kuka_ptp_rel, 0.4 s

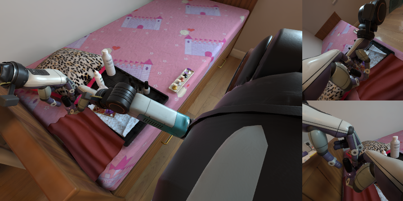R joints 1 20 -11 123 17 -45 69, 515 -108 190, 42 73 -54, 88 -47 5, 23, tips 16 27 121, 24 65 123, 6 65 122, -8 28 65, -17 31 57. L joints 78 17 -76 88 83 -66 -27, 514 -109 237, 6 7 -100, 4 100 7, 28, tips 15 -26 122, 23 -69 123, 7 -69 122, -8 -31 77, -18 -32 69. Torso joints 297. Camera 117 -58 614, 36 -47 -81, -79 -61 0

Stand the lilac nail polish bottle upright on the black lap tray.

R: PTP_REL {A1 -0.04, A2 -0.01, A3 -0.01, A4 -0.05, A5 -0.02, A6 0.07, A7 -0.02}
R: GRIP(8.5)
L: PTP_REL {A1 2.16, A2 -8.60, A3 0.87, A4 -17.25, A5 14.73, A6 -15.62, A7 -37.70}
